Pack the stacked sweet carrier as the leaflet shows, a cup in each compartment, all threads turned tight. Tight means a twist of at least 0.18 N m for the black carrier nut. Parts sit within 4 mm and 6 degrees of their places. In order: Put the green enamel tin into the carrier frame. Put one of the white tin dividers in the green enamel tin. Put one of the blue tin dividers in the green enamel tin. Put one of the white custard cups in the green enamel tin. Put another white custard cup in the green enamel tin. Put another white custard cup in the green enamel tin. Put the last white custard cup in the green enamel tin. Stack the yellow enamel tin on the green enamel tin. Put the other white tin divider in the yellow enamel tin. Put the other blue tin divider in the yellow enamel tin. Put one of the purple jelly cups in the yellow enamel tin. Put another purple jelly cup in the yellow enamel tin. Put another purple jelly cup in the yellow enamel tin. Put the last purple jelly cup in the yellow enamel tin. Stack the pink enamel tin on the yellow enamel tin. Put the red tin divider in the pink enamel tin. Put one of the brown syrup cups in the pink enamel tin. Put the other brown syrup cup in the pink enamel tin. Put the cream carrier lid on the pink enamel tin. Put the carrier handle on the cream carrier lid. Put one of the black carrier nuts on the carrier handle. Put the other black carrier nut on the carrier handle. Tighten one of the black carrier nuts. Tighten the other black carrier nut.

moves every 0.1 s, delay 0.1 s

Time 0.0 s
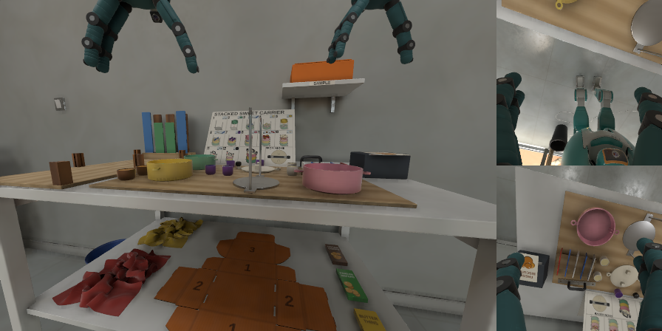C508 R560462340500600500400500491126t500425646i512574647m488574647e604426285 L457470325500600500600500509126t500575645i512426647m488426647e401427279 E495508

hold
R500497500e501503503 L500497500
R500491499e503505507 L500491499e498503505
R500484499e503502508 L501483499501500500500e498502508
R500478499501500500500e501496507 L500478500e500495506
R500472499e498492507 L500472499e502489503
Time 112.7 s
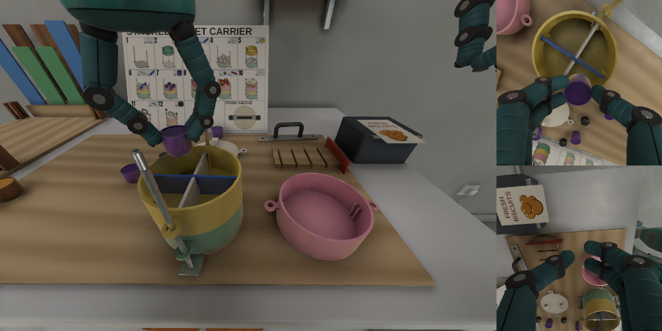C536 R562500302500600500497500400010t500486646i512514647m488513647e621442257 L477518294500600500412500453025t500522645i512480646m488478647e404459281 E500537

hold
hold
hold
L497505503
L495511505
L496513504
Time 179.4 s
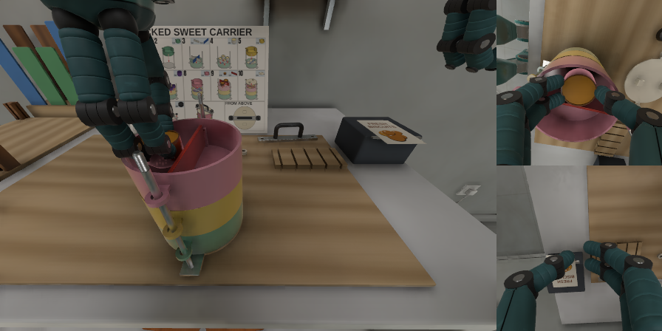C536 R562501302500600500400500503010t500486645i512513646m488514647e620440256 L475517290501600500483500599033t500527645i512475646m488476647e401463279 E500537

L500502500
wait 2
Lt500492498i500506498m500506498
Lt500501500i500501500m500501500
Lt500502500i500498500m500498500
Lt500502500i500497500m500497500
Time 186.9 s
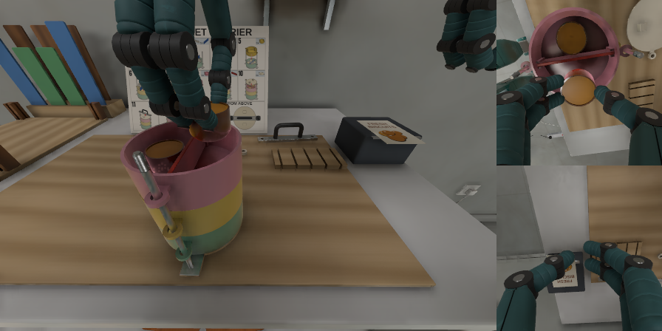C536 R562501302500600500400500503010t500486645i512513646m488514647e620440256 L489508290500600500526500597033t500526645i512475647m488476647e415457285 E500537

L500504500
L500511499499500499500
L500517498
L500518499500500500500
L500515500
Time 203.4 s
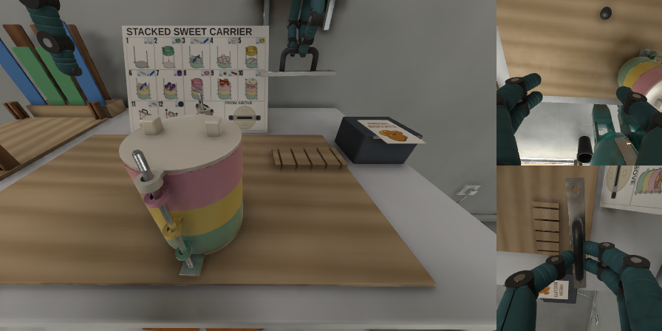C536 R526498353499600500486500599006t500487645i512511646m488510647e562447288 L437501302500600500600500499087t500553646i512448647m488448646e377454259 E500537

R474490462500476500500
R467495453500470500500e516490495
R465497449500467500500e510491496
R464497447500466500500e503493498
R464499447499466500500e497496499
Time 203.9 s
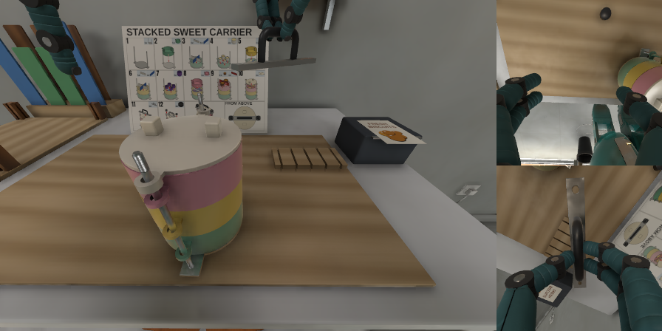C536 R508494327500600501434499575006t500487645i512511646m488510647e570439285 L437501302500600500600500499087t500553646i512448647m488448646e377454258 E500537

R464499448499466500500e491496500
R464497448500467500500
R464499448499468500500
R467500453499470500500
R473503460499475500500
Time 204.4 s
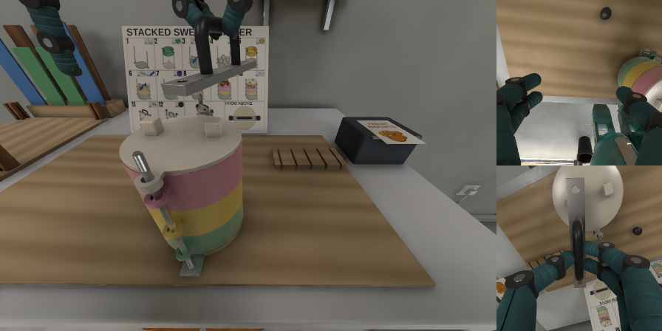C536 R491494301500600500404500528006t500487645i512511646m488510647e564438286 L437501302500600500600500499087t500553646i512448647m488448646e377454258 E500537

R481506472500482501500 L500500500
R488508483500489501500
R495506492499495500500
R498502497499498500500
R500500500
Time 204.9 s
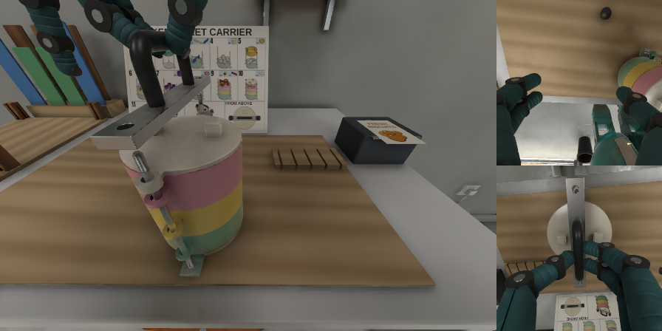C536 R483497290500600499400500503006t500487645i512511646m488510647e557440287 L437501302500600500600500499087t500553646i512448647m488448646e377454258 E500537

hold
hold
hold
R500500500
R500503501500500501500e502499500
R500505501500499502500
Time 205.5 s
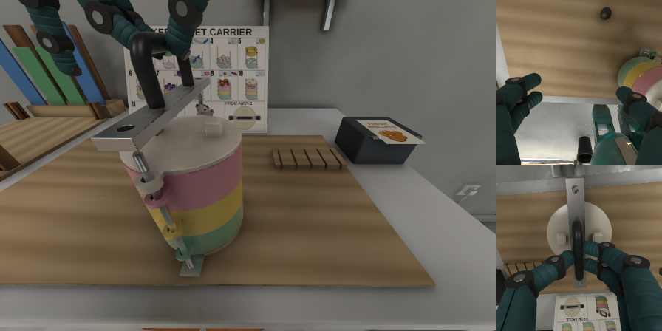C536 R483498290499600499400499503006t500487645i512511646m488510647e558440287 L437501302500600500600500499087t500553646i512448647m488448646e377454258 E500537

R500504501
R499504500
R499505500
R500505500
R500505500
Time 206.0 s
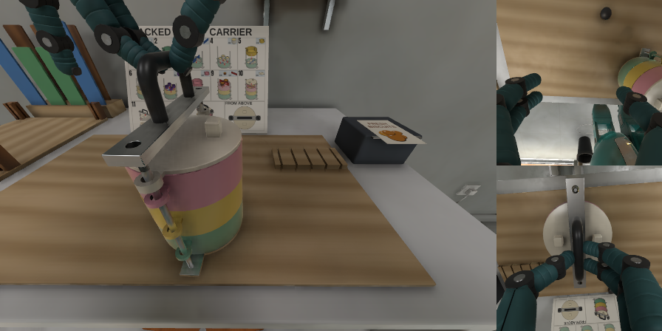C536 R483500290498600499400498502006t500487645i512511646m488510647e558441287 L437501302500600500600500499087t500553646i512448647m488448646e377454258 E500537

R500505500
R500505500
R500505500
R500505500
R500505500
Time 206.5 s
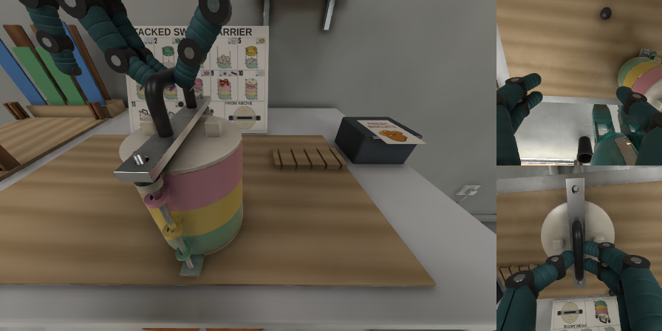C536 R483504290498600499400498502006t500487645i512511646m488510647e558443288 L437501302500600500600500499087t500553646i512448647m488448646e377454258 E500537

R500505499
R500503499
R500501500
hold
hold
Rt500510496i500492497m500492497 L501492504500498500500t500492500i500507500m500509500
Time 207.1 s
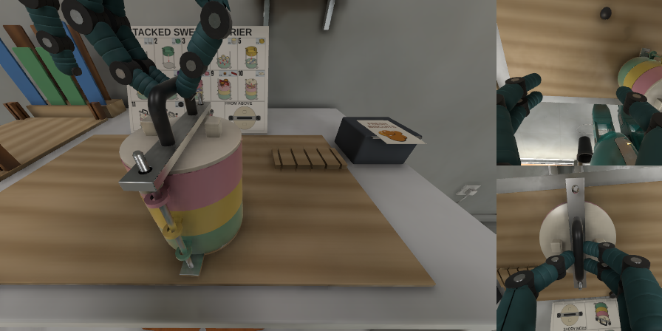C536 R483505290498600499400498502006t500487645i512511646m488510647e558444288 L437501302500600500600500499087t500553646i512448647m488448646e377454258 E500537

Rt500499500i500499500m500499500 L503483509500495500500t500488500i500511500m500513500
Rt500498500i500502500m500501500 L507479522500490500500i500511500m500513500
Rt500498500i500503500m500503500 L511480536500483500500t500493500i500511500m500512500
R501494501t500497500i500504500m500504500 L515482548500476500500t500496500i500512500m500512500e533491530
R503485501t500494500i500507500m500509500 L518484556500472501500t500497500i500512500m500512500e540483531
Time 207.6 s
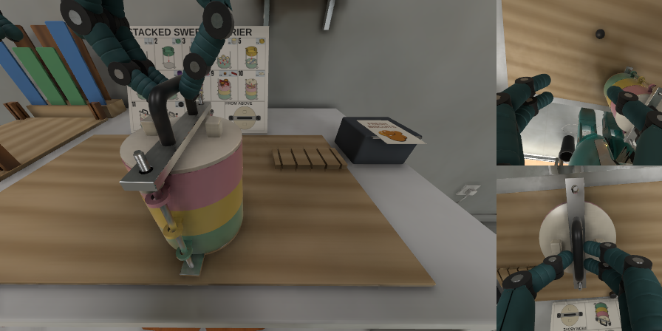C536 R483505290498600499400498502011t500484645i512513646m488512647e558444288 L440492314501600500598499520062t500541646i512461647m488463646e384452265 E500537

R510479501m500507500 L519484559501471501500t500490500i500512500m500512500e547482530
R518480502t500497500 L519486558501472501500t500488500i500506500m500505500e552482527
R526486504 L516487551501475501500t500488500i500506500m500505500e551482521
R532496505i500501500 L514490543501478501500t500498499i500504499
R536500506i500501500 L512492538502481500500t500499499i500502499m500501500
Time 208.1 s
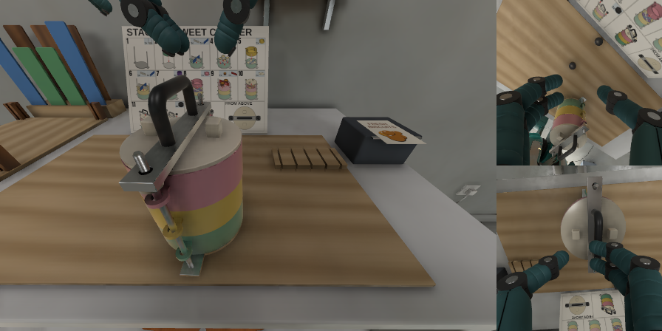C536 R494496292498600499400498503023t500479645i512519646m488520647e569440286 L451483345500600499574501568036t500528646i512474647m488475646e415442283 E500537

R541501507500500499500 L509498532502485500500t500497499i500502499m500501500
R545502507e541500489 L507505527501487501500t500491499i500505499m500504499
R549504508e544500485 L506519519501490501500t500487497i500509498m500508498
R555504509 L504534511501495500500t500499501i500500501m500500501
R557505509500500499500 L500550505501498500500i500497501m500497501
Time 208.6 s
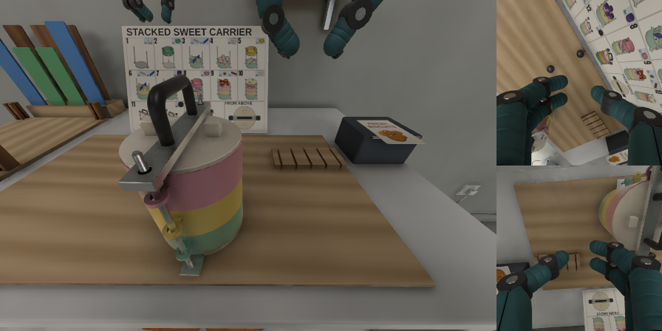C537 R515499295498600499400498503024t500479645i512520646m488520647e585442280 L453489357500600500558500581022t500520644i512481645m488480645e432444286 E500537

R557504509 L499559502
R557504509500500499500 L499563500
R557504509500500499500e537501470 L501564500500500500500m500499500
R552504508e531499471 L501559500
R545503507500500499500 L500552499
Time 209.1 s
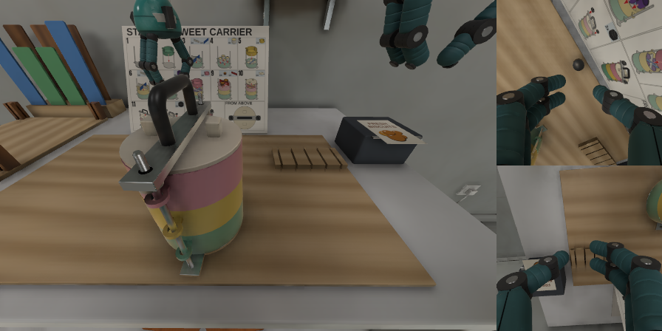C536 R551500300499600499400499502024t500479645i512520646m488520647e615443263 L455524358500600500557500582031t500525646i512476647m488476647e429463288 E500537

R534502505 L499540500
R523502503 L499529500
R513501502 L500515500
L500505500
hold
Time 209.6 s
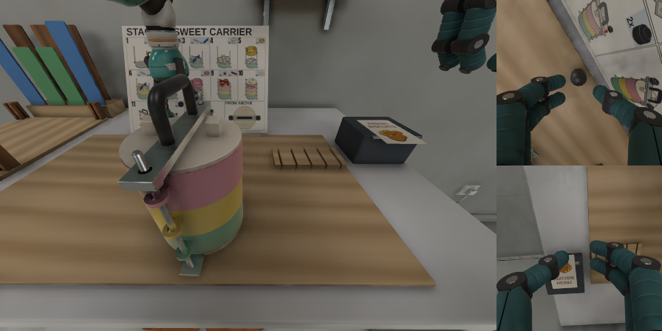C536 R562501302500600499400500502024t500479645i512520646m488520647e621444257 L455537358500600500557500582031t500525646i512476647m488476647e430470288 E500537

hold
L500507500
L501515500
L501520500
L500519500
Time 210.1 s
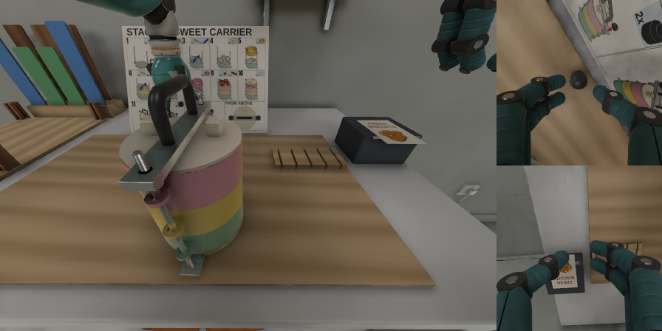C536 R562501302500600499400500502024t500479645i512520646m488520647e621444257 L455542358500600500557500582031t500525646i512476647m488476647e432473288 E500537

L500516499
L500513500
L500507500
L500502500
hold
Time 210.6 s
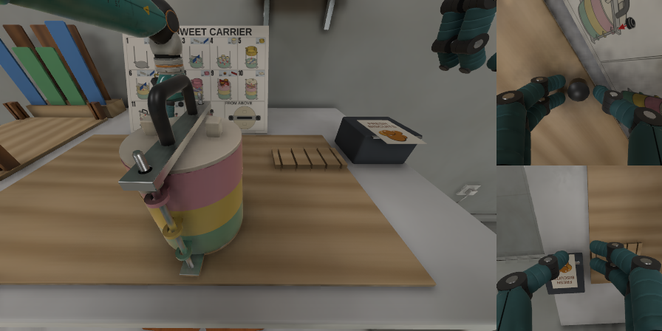C536 R562501302500600499400500502024t500479645i512520646m488520647e621444257 L455548358500600500557500582031t500525646i512476647m488476647e434476288 E500537

L500500500
Lt500495500i500504500m500504500
Li500505500m500505500
Lt500495500m500505500
Lt500495500i500505500m500505500
Lt500495500i500505500m500505500
Lt500495500i500505500m500505500
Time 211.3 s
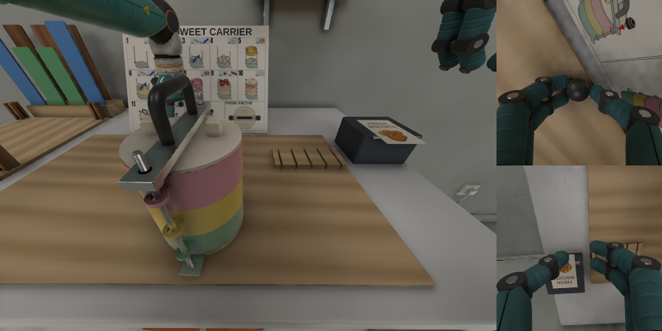C536 R562501302500600499400500502024t500479645i512520646m488520647e621444257 L455548358500600500557500582021t500519646i512481647m488481647e434476288 E500537

Lt500499500i500501500m500506500
Lt500496498i500503499m500502499
Lt500492497i500505498m500504498
Lt500490496i500506498m500505498
L500498500t500492497i500505498m500505498
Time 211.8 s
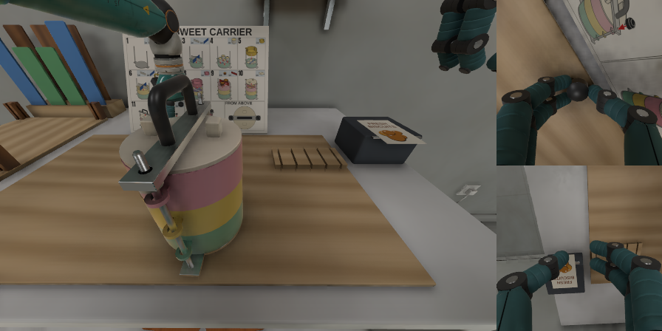C536 R562501302500600499400500502024t500479645i512520646m488520647e621444257 L455548358500600500557500582017t500517646i512483647m488484647e434476288 E500537

L500490500i500506498
L500479501m500506498
L500464501
L500452500
L500444500t500492498i500507498
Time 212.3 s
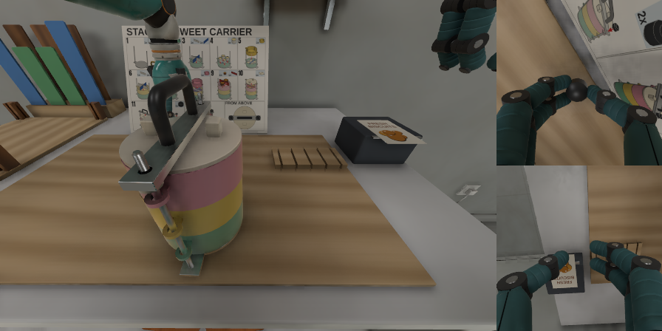C536 R562501302500600499400500502024t500479645i512520646m488520647e621444257 L455539358500600501557500582016t500516645i512483647m488484647e431471288 E500537

L500442500
L500440500499500500500t500492497
L500441500m500507498
L501446499t500491497
L502454495
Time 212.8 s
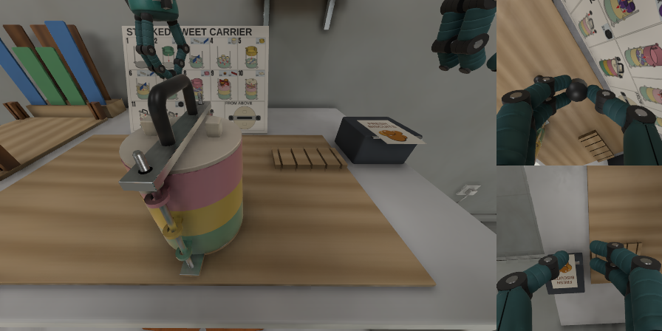C536 R562501302500600499400500502024t500479645i512520646m488520647e621444257 L455507358500600500557500582015t500516646i512483647m488484647e430454288 E500537

L505467486i500508497
L507480476500501500500m500507497
L510491466
L513498457499501499500t500490496i500508497m500508497
L516501450499501499500
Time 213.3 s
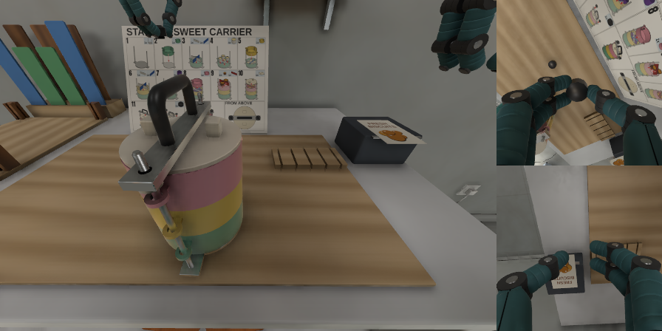C536 R562501302500600499400500502024t500479645i512520646m488520647e621444257 L458491348500600501558500582015t500516646i512483646m488484646e420446285 E500537

L518502445499501499500
L519502443499502499500
L519502442
L519501442499501500500
L519502442499502500500
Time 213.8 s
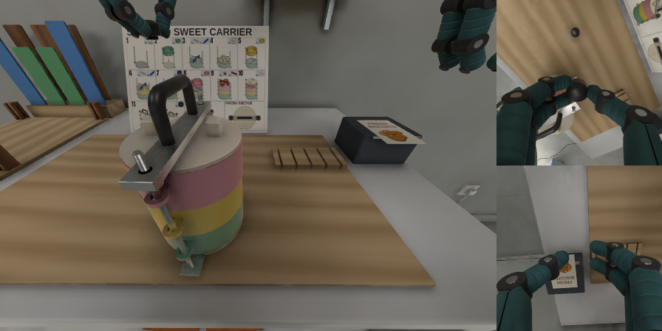C536 R562501302500600499400500502024t500479645i512520646m488520647e621444257 L467492319500600501560499580015t500516646i512483646m488484646e405445279 E500537

L519502443
L519502443499501499500
L518502444499501499500e504493500
L517504447498502499500e508492502
L515511457e510498505
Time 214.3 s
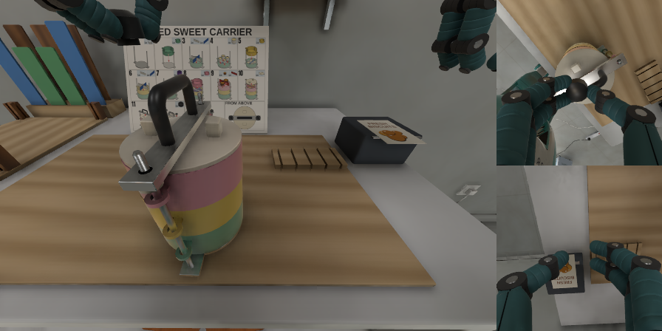C536 R562501302500600499400500502024t500479645i512520646m488520647e621444257 L477493287500600501562499579015t500516646i512483646m488484646e403442277 E500537

L511520468e510507507
L507521481
L503519491
L501513497
hold
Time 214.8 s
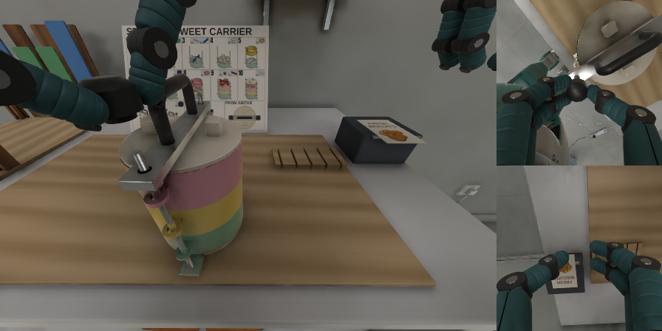C536 R562501302500600499400500502024t500479645i512520646m488520647e621443257 L482502272500600500563500578015t500516646i512483646m488484646e407444280 E500537

L501501500500501500500
hold
hold
L500502500501500501500
L500504500501500502500
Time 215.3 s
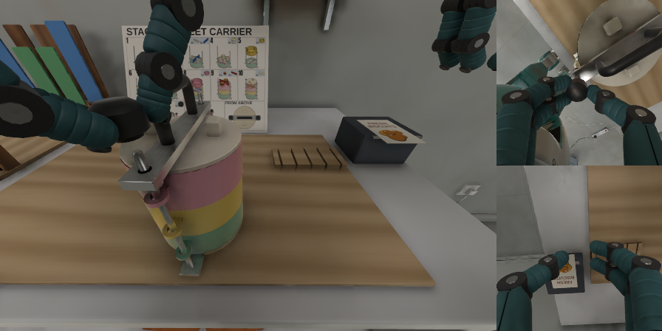C536 R562501302500600499400500502024t500479645i512520646m488520647e621443257 L482503272500600500563500577015t500516646i512483646m488484646e408445281 E500537

L501504500501500502500
L501504500501500502500
L500505500
L500505500
L500505500
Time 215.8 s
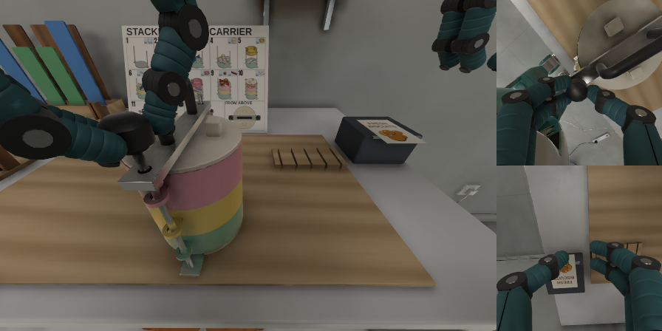C536 R562501302500600499400500502024t500479645i512520646m488520647e621443257 L482506272497600501563501577015t500516646i512483646m488484646e410446282 E500537

L500505500
L500505500
L500505500
L500504500
hold
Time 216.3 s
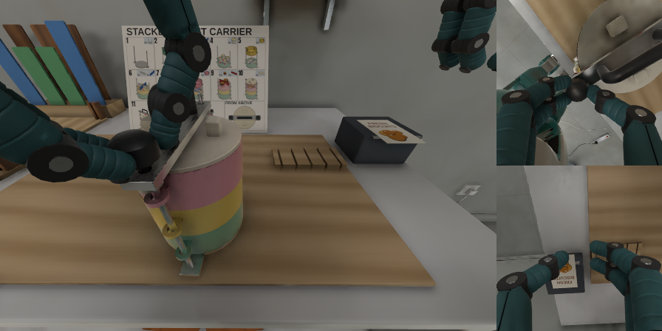C536 R562501302500600499400500502024t500479645i512520646m488520647e621443257 L482508272497600501563501577015t500516646i512483646m488484646e410448282 E500537

hold
Lt500494498i500506499m500505499
Lt500499500i500501500m500501500
Lt500501500i500499500m500499500
Lt500502500i500498500m500498500
Lt500503500i500496500m500496500
Lt500504500i500496500m500496500
Li500496500m500496500
Lt500503500i500499500m500498500
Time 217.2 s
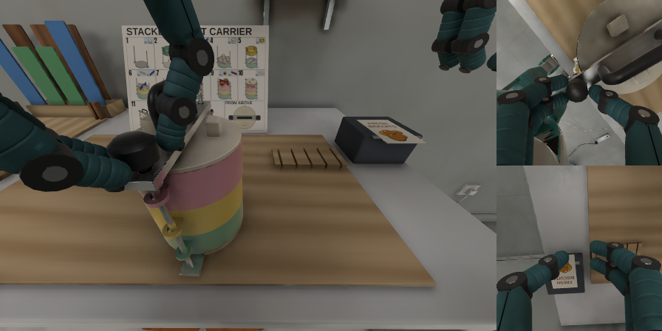C536 R562501302500600499400500502024t500479645i512520646m488520647e621443257 L482509272497600501563501577024t500520646i512479647m488480647e410448282 E500537

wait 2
L500497500
L500489500
L499480502
L497473507500501500500
L493471514500503500500
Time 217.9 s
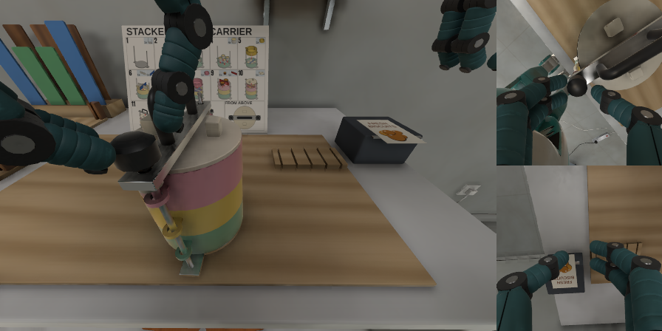C536 R562501302500600499400500502024t500479645i512520646m488520647e621443257 L482503273497600501563501577027t500522646i512478647m488479647e409444281 E500537

L487479525500505499500
L481491536500508499500
L476507544500510500500
L474520548500511500500
L475532546500510500500
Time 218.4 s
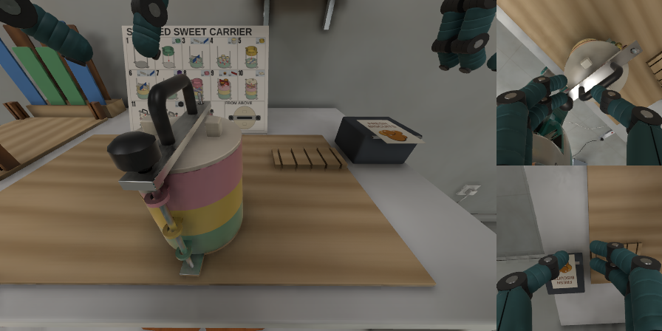C536 R562501302500600499400500502024t500479645i512520646m488520647e621444257 L474497288498600501572500569027t500522646i512478647m488479647e401445277 E500537

L477538543500510500500e489521497
L478541542500510499500e493520498
L478541541501509499500
L478541541501509500500
L480541539500509500500
